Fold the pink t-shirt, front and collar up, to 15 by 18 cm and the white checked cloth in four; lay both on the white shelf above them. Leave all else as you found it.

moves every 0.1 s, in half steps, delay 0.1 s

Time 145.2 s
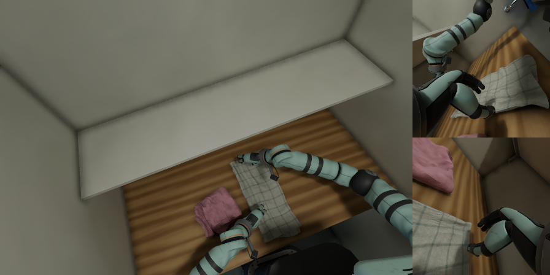C558 R523730355492597522405485528040t512513604i518566605m503566605e620699316 L525733300516597520440526424040t513487604i518434605m503434605e453706223

R561500476493522505500 L498490522491476505500
R563498472493522505500 L497492524491476507500
R566498467491522505500 L496494524491476505500
R570500461491522505500 L496494524491478505500
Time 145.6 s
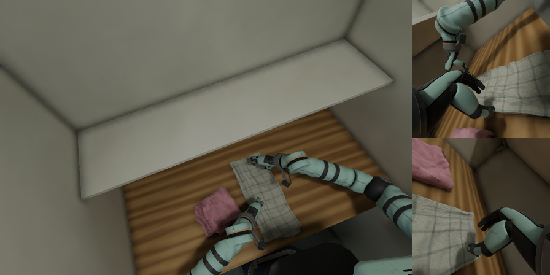C558 R537730350490598518412483545040t512513604i518566605m503566605e633705310 L524732305509598515455518413040t513487604i518434605m503434605e458710229

R573502457493522505500 L496492522491478505500
R575502456493520505500 L496492522491476505500
R573502453491520505500 L496496520491476505500
R567502455494520503500 L496496518491480505500
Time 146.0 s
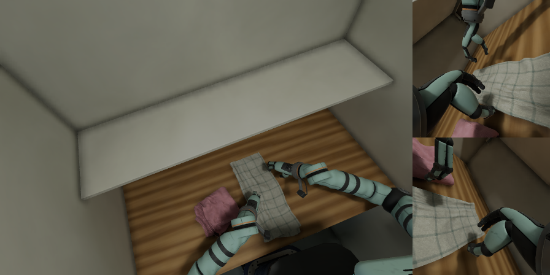C558 R553730340488598515422481560040t512513604i518566605m503566605e647711299 L522731310504599509471510405040t513487604i518434605m503434605e462712237

R552502465496514502500 L497496514494486503500
R533500477496508502500 L495496508498490502500
R513500489 L498498502
R502500496
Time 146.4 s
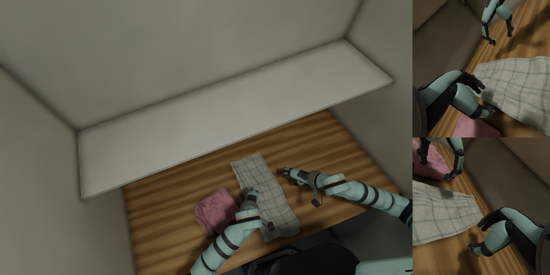C558 R563731334487598512429482568040t512513604i518566605m503566605e654712293 L521731313501600506480506402040t513487604i518434605m503434605e465713240

hold
R500496498
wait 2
R498498498 L498496498
hold
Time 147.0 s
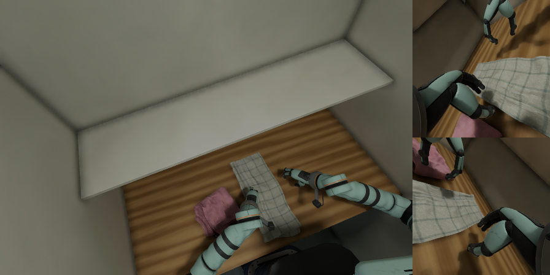C558 R563731334487598512429482568040t512513604i518566605m503566605e654712293 L521731313501600506480506402040t513487604i518434605m503434605e465713240

hold
R498498500 L500498498
R488498497498502498500t500494500i500506500m500506500 L502500502498498500500t500506500i500494500m500494500
R477500494494502497500t500488500i500512500m500512500 L503502510498494498500t500512500i500488500m500488500
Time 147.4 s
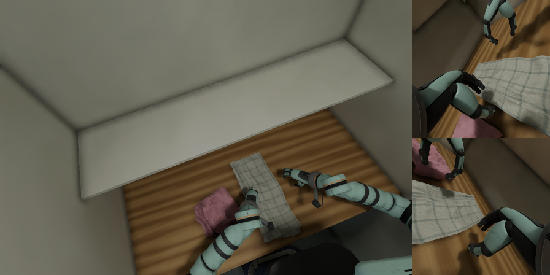C558 R562731334488598512429483568041t512513604i518566605m503566605e652713294 L521731313501600506480506402041t513487604i518434605m503434605e465713240

R463506492490504497500t500488500i500511500m500512500 L502508518498490496500t500512500i500489500m500489500
R453512491488506497500 L502514520496488496500i500493500m500493500
R453518489488506497500 L502520520494486495500
R459520492488506497500i500501500 L502522518497486494500
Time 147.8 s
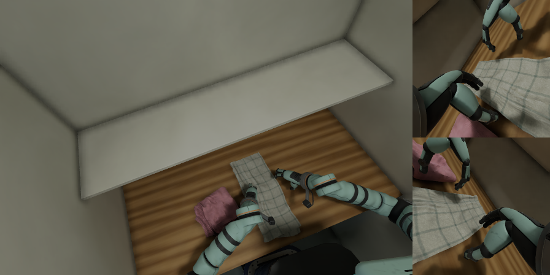C558 R554734332490599505431490571065t512501604i518578606m503578606e641715296 L521734317504600503488503401065t513499604i518422605m503422605e468715243

R467522492486506495500 L503524514497486494500
R472526495488506497500 L503528512496486496500
R480532496494504499500 L503530510498490498500
R488534497498502500500 L501532506
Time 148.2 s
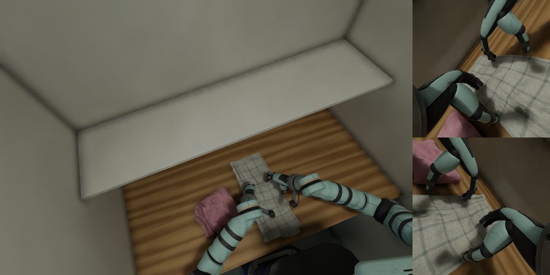C558 R546740331493600496434499575066t512500604i518578606m503579605e634717296 L522741321508600500499500400066t513500604i518422605m503422605e472717243

R494528497500502500500 L502526502500498500500
R498518498500502500500 L502516500
R500508498
L500500498
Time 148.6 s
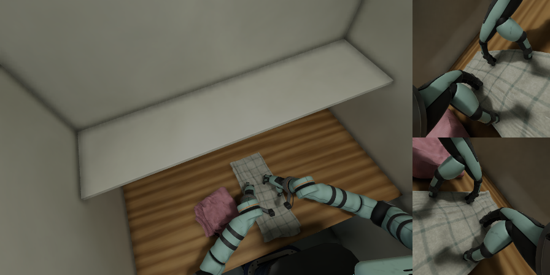C558 R545746331494600495435500576066t512500604i518578606m503579605e633718295 L522746322508600500501500400066t513500604i518422605m503422605e473718242

L500498498
hold
hold
R500500498 L500498498
R500504498 L500502498
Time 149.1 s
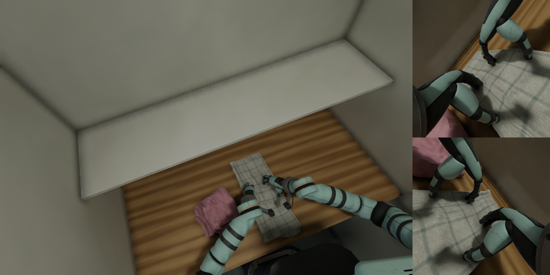C558 R545746331494600495435499576066t512500604i518578606m503579605e633718294 L522746322508600500501500400066t513500604i518422605m503422605e473718241

R500504498 L502504498
R500504498
R500506498 L500500498
R500508498m501500500
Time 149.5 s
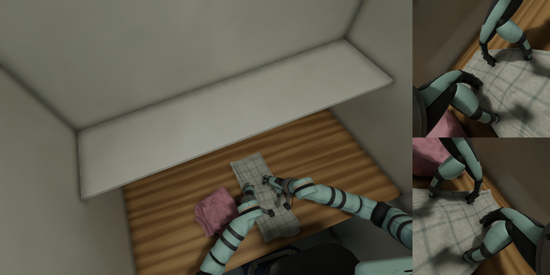C558 R545747331493600496435499576067t512500604i518578606m503579605e633718294 L522747322508600500501500400066t513500604i518422605m503421605e473718241

R500506500 L500502500
hold
Rt501501501
Rm501500501 Lm501500500
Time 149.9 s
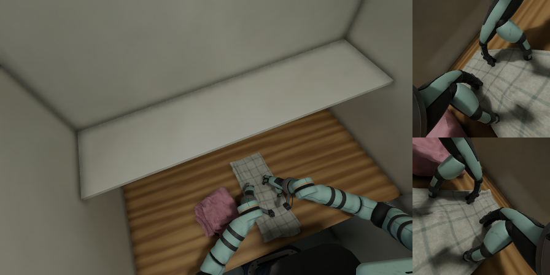C558 R545747331493600496435499576067t512499604i518578606m503579604e633718294 L522747322507600501501501400066t513500604i518422605m503421605e473718241

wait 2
Rt501502500m500500501 Lm500500501
Rt500501500m500499501
Rt500505500i500497500m500497500 Lt500499501
Rt500509501i500494500m500496500
Rt501513500i500492500m500494500 Lt500496500i500504500m500503500
Rt501526499i500485500m500490500 Li500506500m500505500
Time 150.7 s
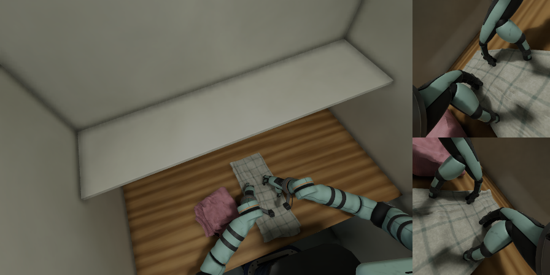C558 R545747331493600495435499576060t512502605i518573606m503576605e633718294 L522747322507600501501501400065t513499605i518422605m504421605e473718241

Rt503538493i499478497m500485499 Li500506500
Rt503537491i499478496m500484498 L502502498t500496500i500506500m500505500
R502504500t503530488i500479493m500481497 Lt500495500i500506500m500505500
R502502498t502517491i500484494m500483497 L500502498t500495500i500505500m500505501
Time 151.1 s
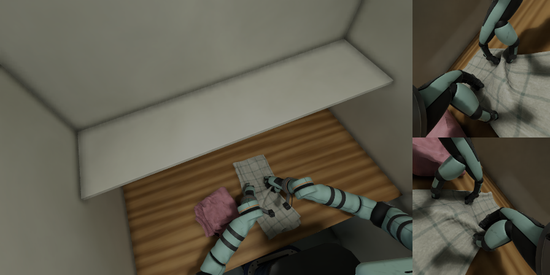C558 R545748331493600495435499576004t515539598i517551603m504558603e633718294 L522747322508600501500501400055t513495604i518431605m504425604e473718241

R502502498t501513494i500485494m500487498 Lt500495500i500505500m499505501
R502504498t501513494i499484494m500490498 L498502498500498500500t500495500i500505500m499505501
Rt501514493i499483493m500491498 L498502498t500495500i500505500
R502506498t501515492i498481492m500490497 Lt500495500i500505500m499505500
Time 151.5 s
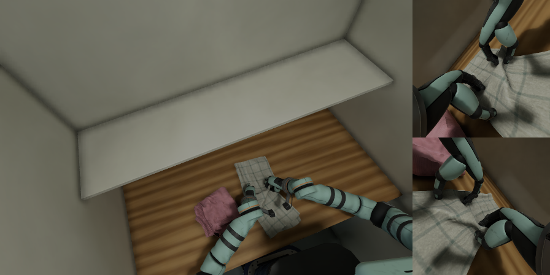C558 R544748331493600496435499576000t515539599i518551604m503551603e633718294 L522747322508600501501501400045t513490604i518437605m504428605e473718241

Rt501516492m501489497 Lt500496500i500505500m499505500
Rt500518491i495481492m501489497 Lt500496500i500505500m499505500
Rt500519489i491484493m501488496 Lt500496500i500504500m499505500
Rt501520489m500488496 Lt500496500i500505500m499505500
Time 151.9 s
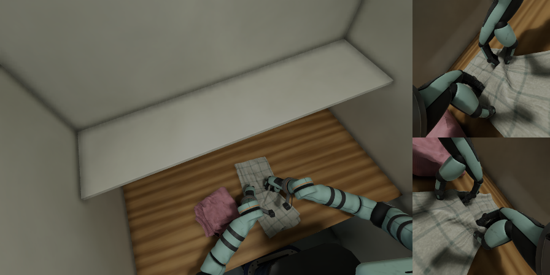C558 R544748331493600496435499576000t516538600i524547604m504549604e632718294 L522747322508600501501501400037t513487605i518442605m504432605e473718241

Rt501521489i493483492 Lt500496500i500505500m499505500
R504506496m500488495 Lt500495500i500505500m499504500
Rt502522488i494481491m500488495 Lt500495500i500505500m500504500
R504508500i499478490 Lt500495500i500505500m500504500
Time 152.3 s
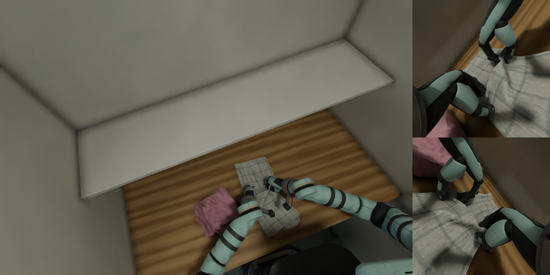C558 R544747330493600496435499576000t513538601i517549605m503548604e633719294 L522747322508600501501501400028t513483605i518449605m504437605e473718241

Rm501488495 Lt500495500i500505500m500504501
R504506500i499478489 Lt500494500i500506500m500504501
Rt504523487i499478489m501488495 L500502500t500494500i500506500m499505500
Lt500494500i500506500m499505500
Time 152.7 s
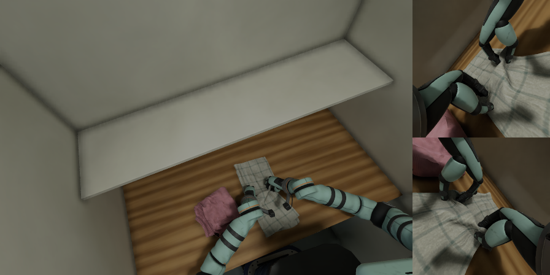C558 R545747331493600496435499576000t514538601i518548605m505548605e633718294 L522747322508600501501501400019t513479605i518454606m504440605e473718241

Lt500494500i500507499m500505500
Rm500488494 Lt500493499i500506498m500505500
Lt499492499m500505500
R504506498 Lt499496499m500505500
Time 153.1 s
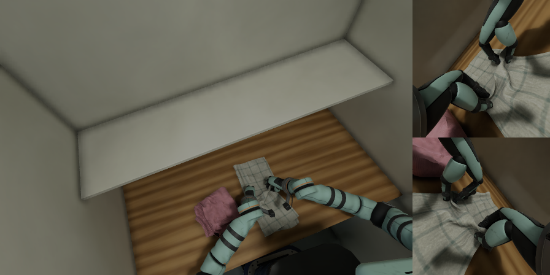C558 R545747331493600496435499576000t514538601i517549605m505548605e633718294 L522747322508600501501501400010t513475605i518461604m504445605e473718241

Lt500497499m500505500
Lm500505500
Lt500496499i500501500m500501500
Lt501483495i498509496m500504498
L498504498t503471488i497516491m500508496
Lt505463481i495522486m500511495
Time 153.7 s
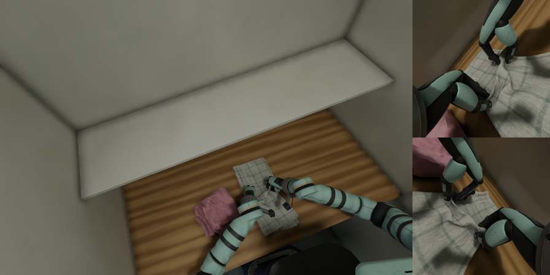C558 R545747331493600496435499576000t514538601i517549605m505548605e633719294 L522747322508600501501501400005t512473604i519461604m504450604e473718241

R502506500 L500504498
hold
Lm500507496
Lt506467482m500508496
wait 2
R502496498 L498496498t506466482
